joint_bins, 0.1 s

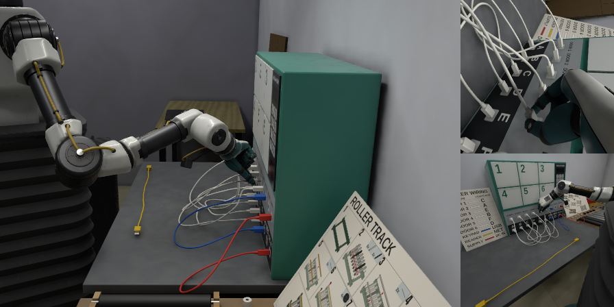R joints 4 41 105 55 -54 -70, 520 -388 963, 59 -29 -76, 45 89 0, 1, tips 16 36 125, 16 59 126, 7 45 64, -10 43 57, -22 41 52. Torso joints 432. Base. Camera -127 -1392 1386, 48 83 -28, 87 -49 2

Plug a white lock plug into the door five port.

131 128 126 129 125 125 0 130 137 123 130 120 122 128 128 128 128 128 128 128 128 128 128 128 128 128
